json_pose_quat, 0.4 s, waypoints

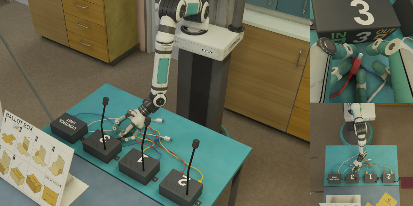R 685 -47 817, 66 -44 -60, -73 -54 -41, 36, tips 0 -26 145, 25 -8 145, 16 21 145, -15 21 145, -24 -8 145. Base. Camera 1689 801 2053, -65 -42 -63, -54 84 -1
{"arm": {"position": [0.685, -0.047, 0.817], "rotation": [0.011, 0.757, -0.478, 0.445], "gripper": 0.036, "thumb": [0.000, -0.026, 0.145], "index": [0.025, -0.008, 0.145], "middle": [0.016, 0.021, 0.145], "ring": [-0.015, 0.021, 0.145], "little": [-0.024, -0.008, 0.145]}, "base": [0.000, 0.000, 0.000]}

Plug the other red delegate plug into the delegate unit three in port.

{"arm": {"position": [0.684, -0.046, 0.814], "gripper": 0.029, "thumb": [0.000, -0.022, 0.146], "index": [0.020, -0.006, 0.145], "middle": [0.013, 0.018, 0.145], "ring": [-0.012, 0.017, 0.145], "little": [-0.020, -0.006, 0.145]}}
